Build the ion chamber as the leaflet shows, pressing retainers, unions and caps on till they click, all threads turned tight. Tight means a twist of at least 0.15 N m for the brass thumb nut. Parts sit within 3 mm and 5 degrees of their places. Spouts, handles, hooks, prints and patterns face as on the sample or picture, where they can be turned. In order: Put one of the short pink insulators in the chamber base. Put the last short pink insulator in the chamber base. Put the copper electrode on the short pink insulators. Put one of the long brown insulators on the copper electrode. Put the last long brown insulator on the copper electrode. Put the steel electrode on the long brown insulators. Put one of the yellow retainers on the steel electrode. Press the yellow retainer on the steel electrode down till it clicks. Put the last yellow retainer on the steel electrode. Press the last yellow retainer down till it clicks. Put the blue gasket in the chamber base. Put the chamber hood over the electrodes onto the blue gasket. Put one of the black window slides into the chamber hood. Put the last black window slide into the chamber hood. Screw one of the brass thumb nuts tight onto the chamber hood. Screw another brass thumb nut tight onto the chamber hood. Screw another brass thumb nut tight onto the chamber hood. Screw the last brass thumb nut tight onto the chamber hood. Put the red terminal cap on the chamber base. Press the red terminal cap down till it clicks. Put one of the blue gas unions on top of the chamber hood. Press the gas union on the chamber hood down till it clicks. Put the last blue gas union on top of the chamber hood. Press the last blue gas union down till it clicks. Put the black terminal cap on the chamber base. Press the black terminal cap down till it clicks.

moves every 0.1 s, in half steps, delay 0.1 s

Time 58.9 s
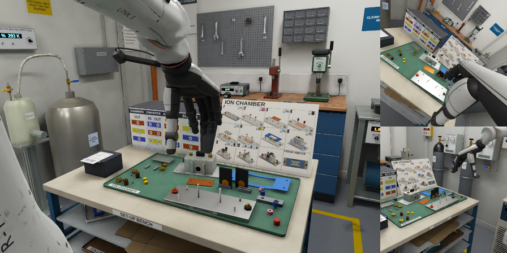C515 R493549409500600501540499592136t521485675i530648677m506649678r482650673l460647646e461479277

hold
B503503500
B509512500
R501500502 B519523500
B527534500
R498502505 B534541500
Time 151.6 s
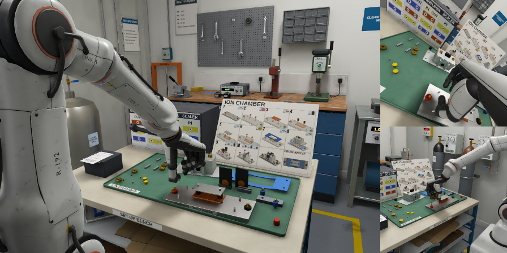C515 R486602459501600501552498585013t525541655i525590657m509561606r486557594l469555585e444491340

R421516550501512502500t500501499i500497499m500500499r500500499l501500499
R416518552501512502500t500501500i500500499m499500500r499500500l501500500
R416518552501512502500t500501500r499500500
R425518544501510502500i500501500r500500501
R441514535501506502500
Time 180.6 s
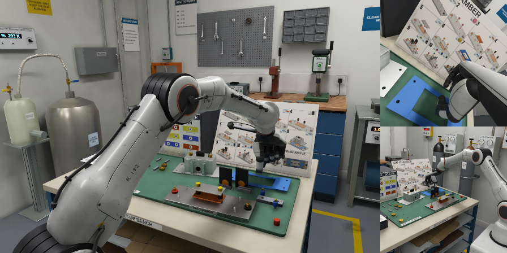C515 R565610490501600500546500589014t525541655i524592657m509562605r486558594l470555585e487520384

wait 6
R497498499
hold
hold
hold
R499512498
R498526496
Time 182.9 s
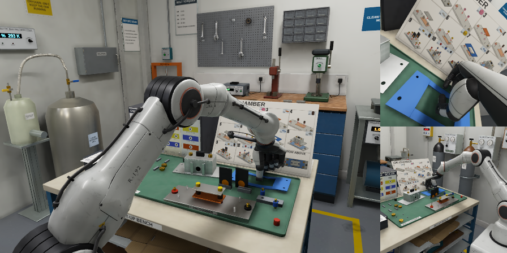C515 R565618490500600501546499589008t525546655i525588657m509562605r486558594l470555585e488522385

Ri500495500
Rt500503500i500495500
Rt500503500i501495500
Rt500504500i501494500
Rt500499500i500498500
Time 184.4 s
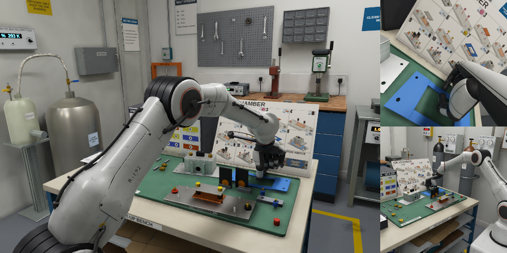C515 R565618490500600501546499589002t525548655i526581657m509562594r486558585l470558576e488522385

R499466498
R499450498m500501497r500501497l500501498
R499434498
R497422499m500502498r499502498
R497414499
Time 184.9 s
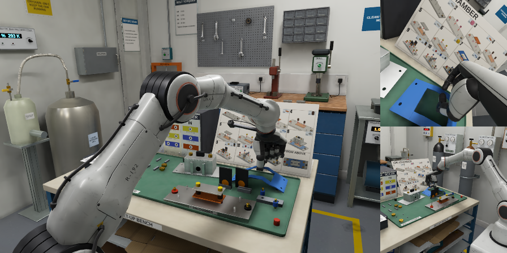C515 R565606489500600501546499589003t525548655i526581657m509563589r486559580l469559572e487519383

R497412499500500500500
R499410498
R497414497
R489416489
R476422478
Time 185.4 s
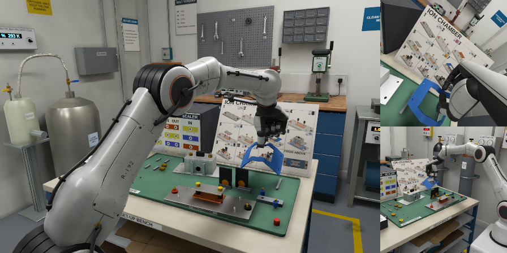C515 R564583489501600501546499589003t525548655i526581657m509564589r486560580l469560572e484516380

R461436464
R448458452500498500500
R440478445
R436490440498498501500
R436500440
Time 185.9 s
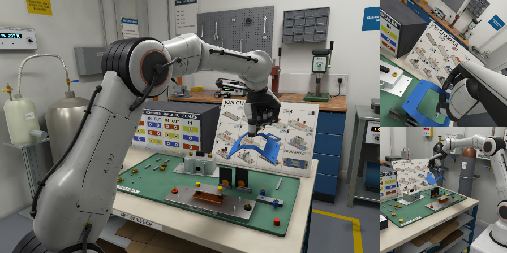C515 R552571478501600502546498589003t525548655i526581657m509564589r486560580l469560572e474504370

R437506442498498501500
R435510442
R434512441
R437516442498498501500
R437518442
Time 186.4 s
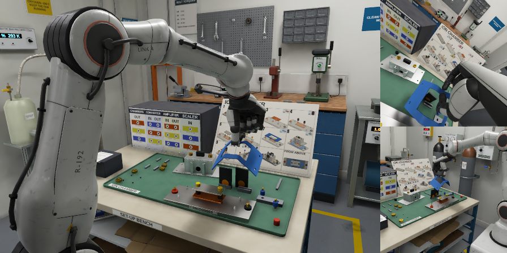C515 R535574462502600502545497589003t525548655i526581657m509564589r486560580l469560572e459494354

R440522443
R440530445497498503500
R450536453
R465538467498498501500
R478536479
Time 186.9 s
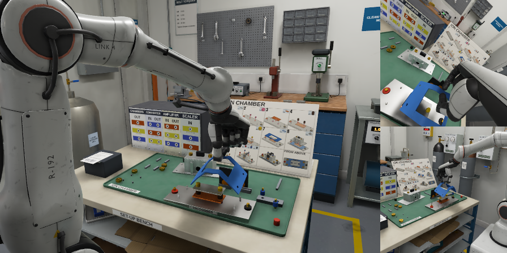C515 R520582448502600502544498590003t525548655i526581657m509564589r486560580l469560572e447491340

R490528491
R497518497
R499510498
hold
hold
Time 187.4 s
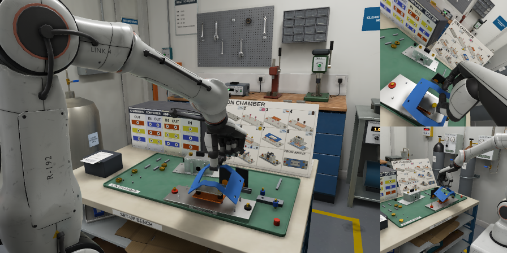C515 R518588446501600501543498590003t525548655i526581657m509564589r486560580l469560572e446491339

hold
R502510499499498503500
R503520497
R503532497
R499538498
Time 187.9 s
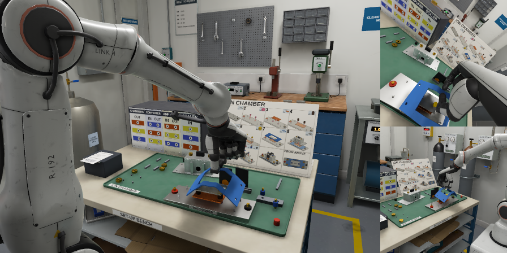C515 R519591446500600500542500591003t525548655i526581657m509564589r486560580l469560572e447491340

R498538505
R498532512
R500528515
R498524516
R496524517
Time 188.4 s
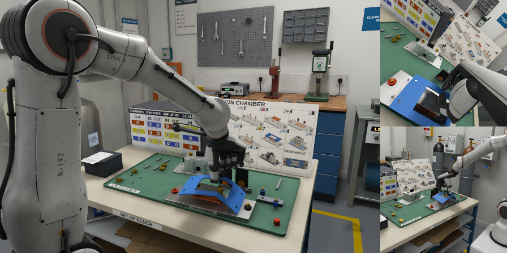C515 R519600449500600500542500591003t525548655i526581657m509564589r486560580l469560572e450492344

R495520515
R491516510
R486512508
R483508507
R483506507
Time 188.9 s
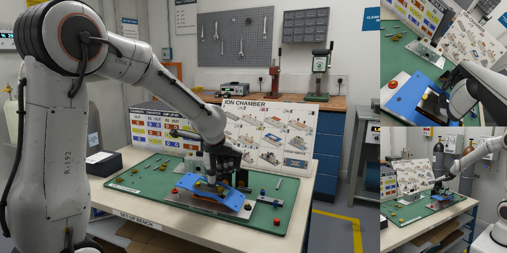C515 R516605453500600500542500591003t525548655i526581657m509564589r486560580l469560572e452492348

R489502505
R492500501
R497500499
R501500497
hold
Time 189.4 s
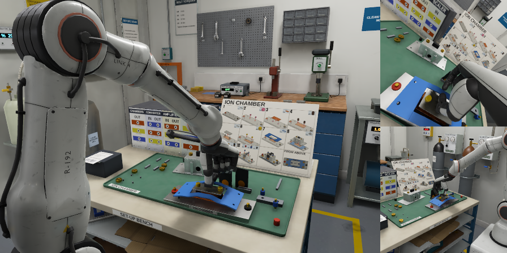C515 R514606454500600501542499591003t525548655i526581657m509564589r486560580l469560572e452492348

hold
R502502499
hold
R501500497
hold
hold
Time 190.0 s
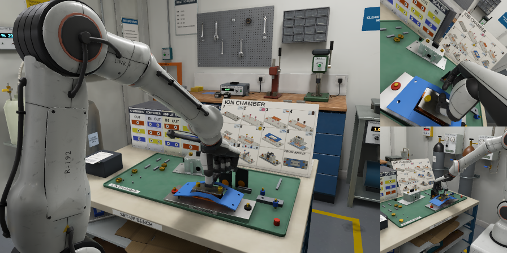C515 R515606454500600501542500591003t525548655i526581657m509564589r486560580l469560572e452492348

R500500500500498500500
hold
R500500500502498499500
hold
R500500500
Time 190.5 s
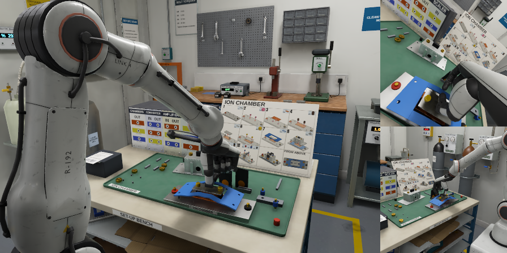C515 R515606454500600501541499591003t525548655i526581657m509564589r486560580l469560572e452492348

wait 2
R500502500
Rt500506498i501494497
Rt500502499i500498499
Rt500499500i500501500
Rt500498500i500502500
R499502498t500497500i500503500
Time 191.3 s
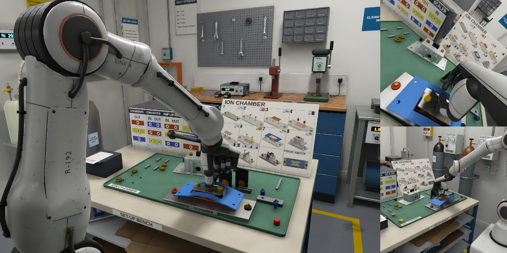C515 R515606454500600501541499591003t525548654i526581657m509564589r486560580l469560572e452493348

Rt500497501i500503500
Rt500493501i499507500m500499503r500499502l500499502
Rt500493501m500499508r501496504l500500504
Rt499493501m500499508r500498508l500498505
Rm499500509r500499506l501497508
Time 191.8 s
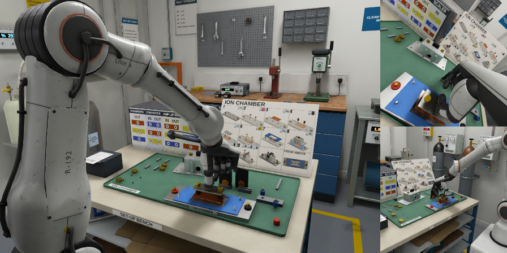C515 R515606454500600501541499591011t525544654i525588657m509563592r486558582l469559574e452493348

Rt499496502m499499508r500500504
Ri500499499m500500503r500500503l500500504
Ri500499499m500500503r500500503l501500503
Rm500500503r500500503
Rm500500503r500500503
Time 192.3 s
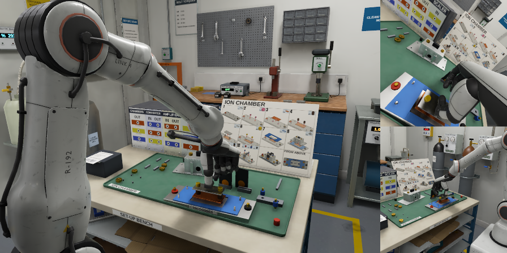C515 R515606454500600501541499591014t524541654i525589657m509562602r486557590l469556583e452492348

R499500498t500498502m500500502r500500503
R497490499
R497478503t500502501
R497464519500498500500
R495456539500496500500t500504499
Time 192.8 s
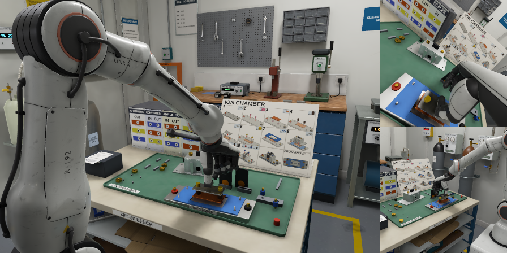C515 R514604454500600501541499591014t524540656i525589656m509562605r486557594l470556584e452492348

R488460561500496500500
R485470578500496500500
R482478587500494500500
R482484592502494499500
R483488589502494499500
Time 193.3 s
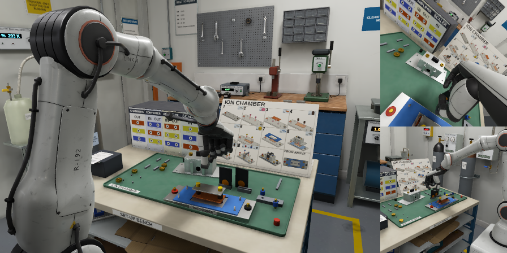C515 R511595472500600500537500593011t524544655i525589656m509562605r486557594l470556584e455494356

R482490587502494499500
R483492589503496501500
R482494587504496500500
R486494575504496498500
R490496558502496499500
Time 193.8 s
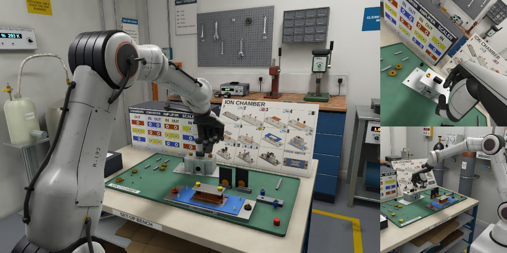C515 R507593496500600500533500594011t524544655i525589656m509562605r486557594l470556584e460501373

R493498542
R495502526504498500500
R498502512
R500500504
hold
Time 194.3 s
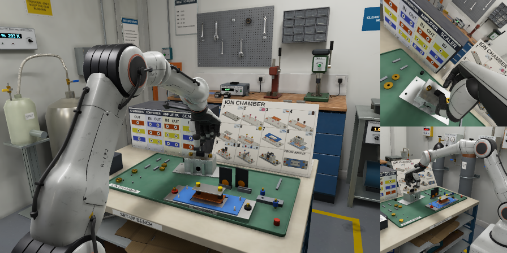C515 R505593507501600500530499595011t524544655i525589656m509562605r486557594l470556584e461506381

R499498498
R499498498500500500500
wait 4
R500498496
hold
R501498497
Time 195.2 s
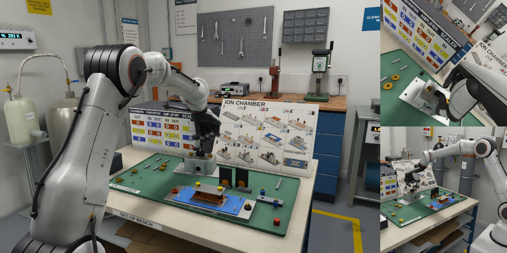C515 R504593507501600501530499595011t524544655i525589656m509562605r486557594l470556584e461506381

hold
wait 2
R501514497
R504528498
R504534498
R501528497
